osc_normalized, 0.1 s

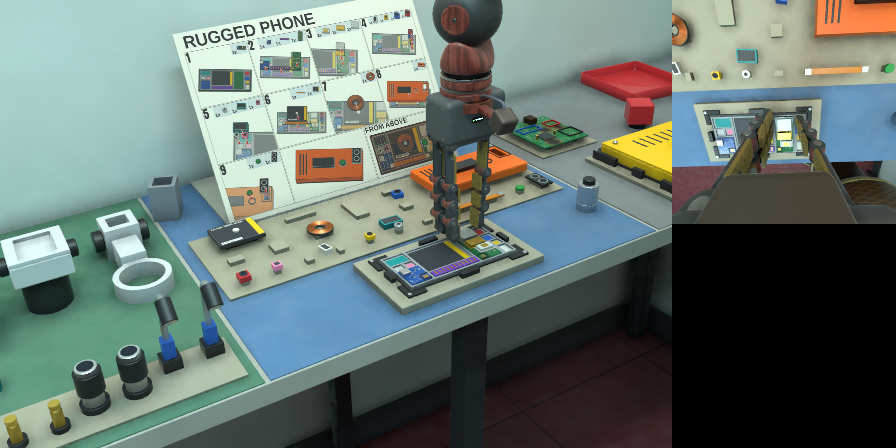R 417 316 43, 0 0 -100, 12 -99 0, 37. Camera -375 778 545, 83 -29 -48, -36 -93 -6

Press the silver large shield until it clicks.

[-0.022, -0.004, -0.001, 0.000, 0.000, 0.000, 1.00]
